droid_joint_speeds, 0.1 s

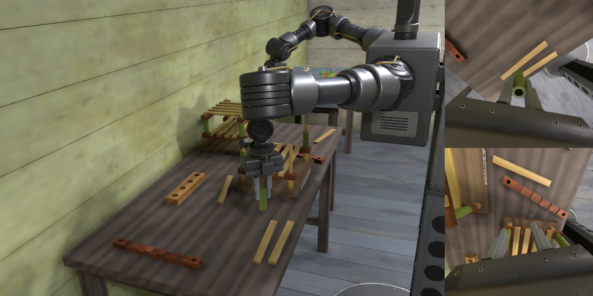R joints 111 28 -124 98 -64 15 45, 548 -254 202, 0 0 -100, -92 -39 0, 48. L joints 107 62 -118 136 -76 -3 -65, 359 379 169, 0 1 -100, -71 -70 0, 22. Torso joints 764. Base. Camera -25 1315 715, 44 -82 -37, -89 -45 -6

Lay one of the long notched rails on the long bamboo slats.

[-0.13, 0.30, -0.05, 0.13, 0.05, -0.22, -0.91, 0.57, 0.00, -0.03, 0.00, 0.02, 0.00, 0.00, 0.04, 1.00, 0.001, 0.000, 0.000, 0.00]
